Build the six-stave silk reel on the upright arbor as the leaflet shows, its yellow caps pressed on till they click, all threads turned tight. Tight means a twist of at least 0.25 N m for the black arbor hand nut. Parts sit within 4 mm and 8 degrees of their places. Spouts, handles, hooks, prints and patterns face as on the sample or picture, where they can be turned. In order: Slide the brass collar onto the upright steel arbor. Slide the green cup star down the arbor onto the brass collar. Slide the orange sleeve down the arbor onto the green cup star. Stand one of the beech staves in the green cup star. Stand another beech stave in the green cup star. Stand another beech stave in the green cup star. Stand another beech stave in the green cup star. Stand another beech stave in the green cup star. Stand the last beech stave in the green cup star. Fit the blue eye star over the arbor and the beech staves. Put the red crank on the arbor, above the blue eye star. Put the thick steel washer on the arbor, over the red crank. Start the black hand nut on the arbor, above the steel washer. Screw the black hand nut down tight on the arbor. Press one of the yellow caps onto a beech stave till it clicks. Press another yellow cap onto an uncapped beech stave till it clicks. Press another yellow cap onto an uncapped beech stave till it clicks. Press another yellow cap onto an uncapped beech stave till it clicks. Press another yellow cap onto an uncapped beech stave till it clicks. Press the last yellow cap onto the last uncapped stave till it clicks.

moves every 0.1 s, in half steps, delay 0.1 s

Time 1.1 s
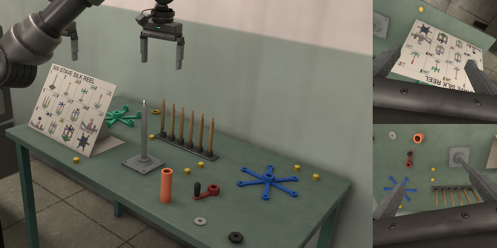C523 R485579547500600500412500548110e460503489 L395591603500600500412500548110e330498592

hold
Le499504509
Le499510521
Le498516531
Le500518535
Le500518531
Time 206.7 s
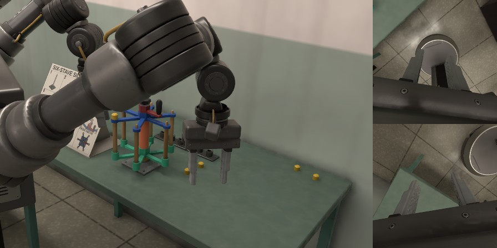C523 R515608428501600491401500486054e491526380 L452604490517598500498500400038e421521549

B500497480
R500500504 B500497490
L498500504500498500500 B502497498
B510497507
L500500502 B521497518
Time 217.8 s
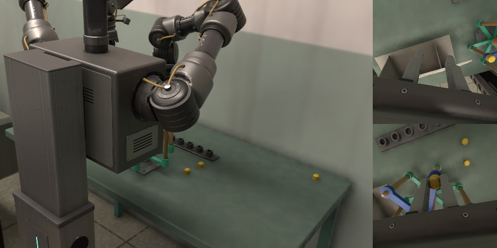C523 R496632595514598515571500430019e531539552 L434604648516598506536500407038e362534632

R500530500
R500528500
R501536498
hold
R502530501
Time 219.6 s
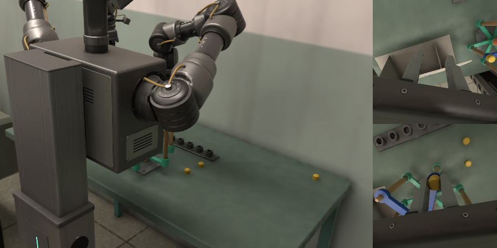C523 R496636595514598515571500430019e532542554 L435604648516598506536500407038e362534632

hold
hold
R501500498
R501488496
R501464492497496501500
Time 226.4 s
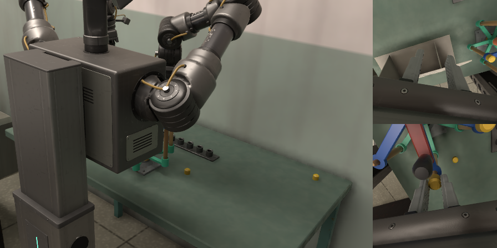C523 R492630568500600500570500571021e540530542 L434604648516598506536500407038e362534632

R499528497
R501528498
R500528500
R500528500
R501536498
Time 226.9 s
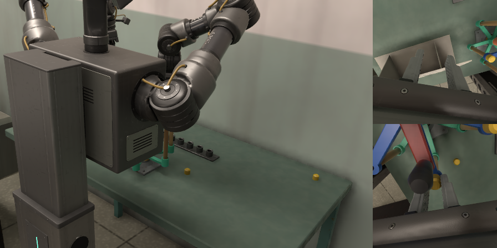C523 R491635568500600500570500571021e540534545 L434604648517598506536500407038e362534632

R501534498
hold
hold
hold
R503508499
R503498499
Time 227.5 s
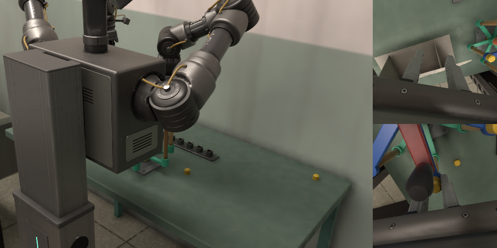C523 R491637568500600500570500571021e540536546 L434604647517598506536500407038e362534632

R503496499
R501496498
hold
hold
R500496500
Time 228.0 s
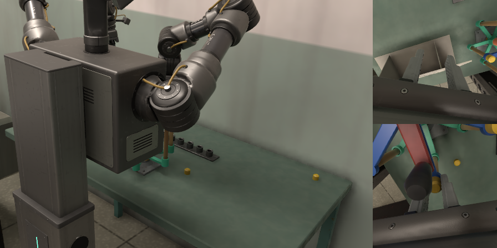C523 R491637568500600500570500571021e540536546 L435604648516598506536500407038e362534632

R500496500500500500521
hold
hold
hold
hold
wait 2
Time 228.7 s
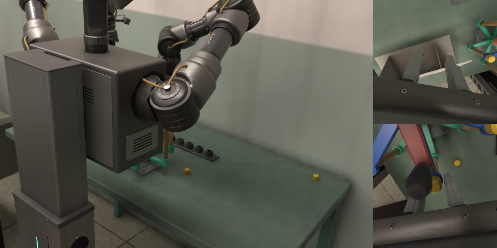C523 R491637568500600500570500571038e540536546 L435604648516598506536500407038e362534632

hold
R503488499
R504464499500498500500
R526448499505496504500e530464452
R560452499511494510500e572474424
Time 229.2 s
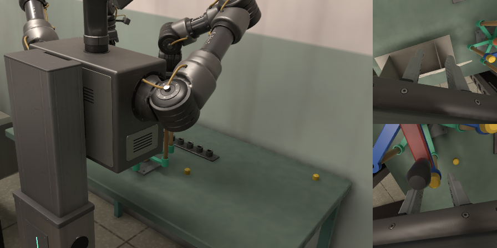C523 R492633568500600500570500572042e540533544 L435604648516598506536500407038e362534632

R588484498513492516500
R596530499513492516500
R579574499510492514500
R559600502509494510500
R538610506506496507500
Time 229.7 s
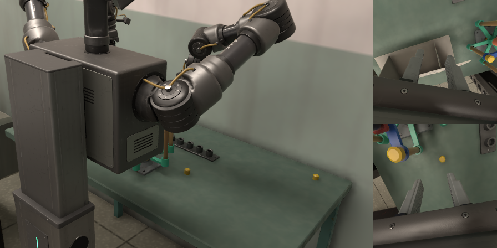C523 R511637568488599510565501576042e561538529 L435604648516598506536500407038e362535632

R525616507505498504500e537600516
R514616509505498504500e522596523
R505614510e511594528
R497600509e506586525
R491580507e501570522
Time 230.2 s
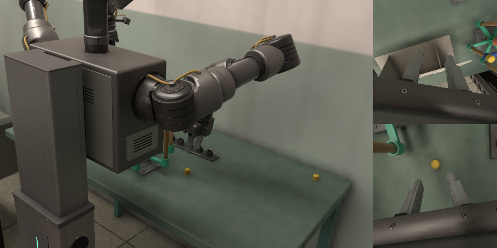C523 R515665570484598513564500577042e570562532 L435604648516598506536500407038e362534632

R491550507502500501500e497544514
R496522505
R500506500
R501500498500500500500
hold
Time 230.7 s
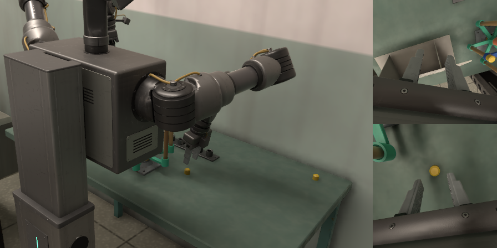C523 R514674571484598514564500577042e570572535 L435604648516598506536500407038e362535632

R499502502
R497518503
R494536504
R492546505
R491546507
R493540506
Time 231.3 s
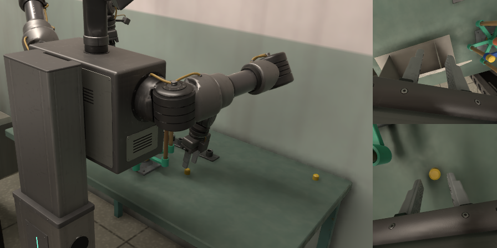C523 R513679572484598513564500577042e569577537 L434604648516598506536500407038e362535632

R495530502
R497516501
hold
hold
R500500500
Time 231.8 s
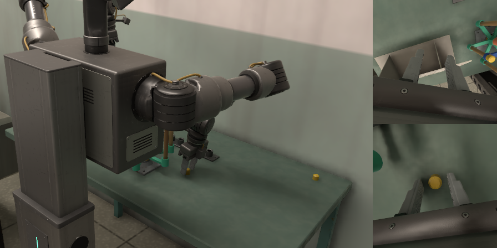C523 R512686573484598513564500577042e568583539 L434604648516598506536500407038e362535632

hold
R500500500500500500460
R500500500500500500460
R500500500500500500460
hold
R500500500500500500474
hold
R500486500
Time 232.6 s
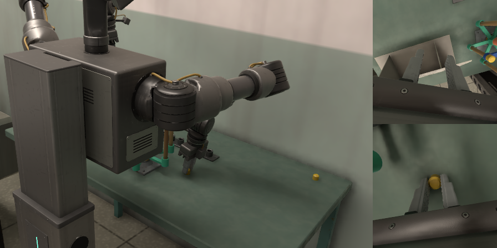C523 R512686573484598513564500577020e568583539 L434604648516598506536500407038e362535632

R500462500
R500430500e499436496
R500404500
R497388503
R493384506
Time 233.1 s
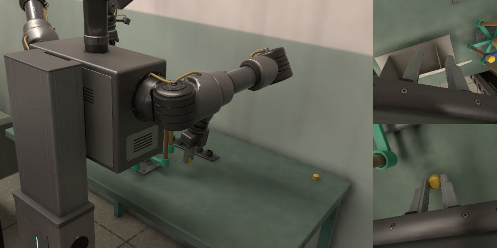C523 R512671573484598514564500577020e568573538 L435604648516598506536500407038e362534632

R489384513
R482384519e474406489
R473390526e466410494
R464394536
R453402547
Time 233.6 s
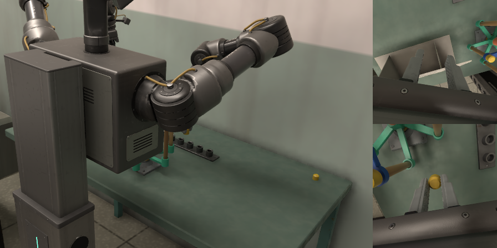C523 R508644577484598514564500577020e564550534 L435604648516598506536500407038e362534632

R447412557
R440424565
R433436572
R425452577
R421470582e408486554
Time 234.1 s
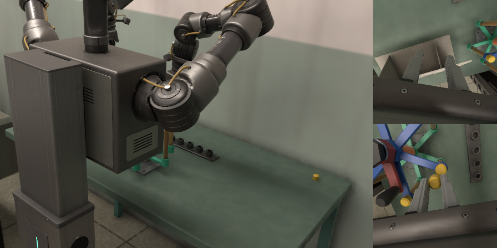C523 R494624592484598513564500577020e549537540 L435604648516598506536500407038e362534632

R420490584
R424508581
R437524567
R459538542
R482536521
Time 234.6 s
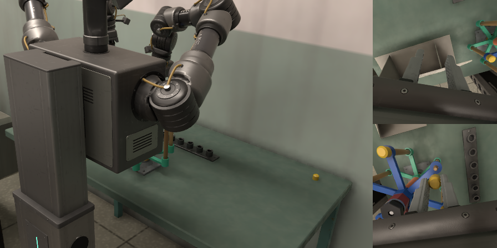C523 R476624611484598513564500577020e527538553 L434604648516598506536500407038e362534632

R495522507
hold
hold
hold
R501510498
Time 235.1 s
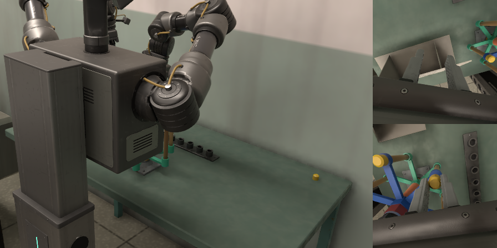C523 R475628612484598513564500577020e525542556 L435604648516598506536500407038e362534632

R501520498
R501528498
R501528498
R501528498
R500528500
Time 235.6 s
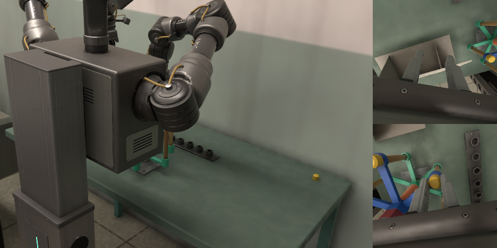C523 R475634612484598513564500577020e525545558 L435604648516598506536500407038e362534632

R500528500
R501536498
R503536499
hold
hold
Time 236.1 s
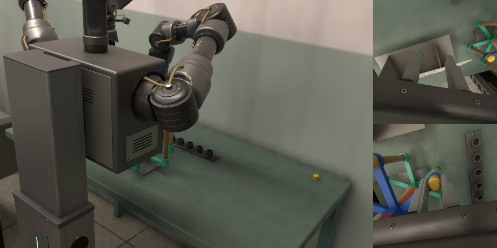C523 R475637612483598514563500577021e526547559 L434604647517598506536500407038e362534632

hold
hold
R502506501
R500496500
R500494500
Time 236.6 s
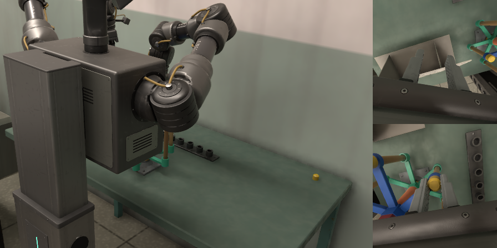C523 R475637612483598514564500577020e526548559 L434604648517598506536500407038e362535632

hold
hold
R501496498500500500522
hold
hold
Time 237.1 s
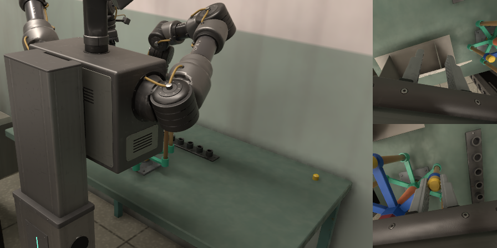C523 R475637612484598513564500577021e525547559 L435604648516598506536500407038e362534632

hold
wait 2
R501496498
R504474495
R514448490500502500500
R545440482500510500500
